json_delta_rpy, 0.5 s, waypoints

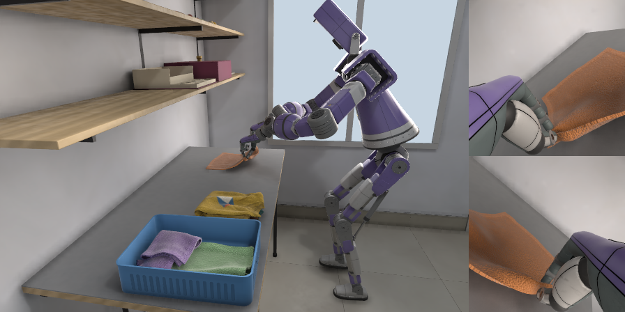R 566 -58 87, 21 4 -98, 96 20 21, 0, tips 15 38 123, 16 56 124, 7 45 63, -10 43 55. L 574 172 86, 21 -4 -98, -96 18 -22, 0, tips 16 -39 123, 16 -54 124, 7 -45 62, -10 -44 55. Base. Camera 301 1586 569, 22 -92 -32, -98 -22 -3

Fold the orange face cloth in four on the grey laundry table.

{"right": {"position": {"x": 2.9, "y": -1.4, "z": -2.0}, "rotation": {"roll": 0.1, "pitch": 0.2, "yaw": 0.0}, "thumb": {"thumb_x": 1.3, "thumb_y": 7.5, "thumb_z": -2.7}, "index": {"index_x": 1.1, "index_y": -8.3, "index_z": -3.0}, "middle": {"middle_x": 0.0, "middle_y": 0.1, "middle_z": 0.1}, "ring": {"ring_x": 0.0, "ring_y": -0.2, "ring_z": 0.2}}, "left": {"position": {"x": 2.9, "y": -1.8, "z": -1.7}, "rotation": {"roll": 0.1, "pitch": 0.2, "yaw": 0.0}, "thumb": {"thumb_x": -0.1, "thumb_y": -8.6, "thumb_z": -2.9}, "index": {"index_x": 1.0, "index_y": 7.3, "index_z": -2.7}, "middle": {"middle_x": 0.0, "middle_y": -0.1, "middle_z": 0.1}, "ring": {"ring_x": 0.0, "ring_y": -0.1, "ring_z": 0.0}}, "base": {"forward": 0.3, "left": -0.6, "turn_left": 0.0}}
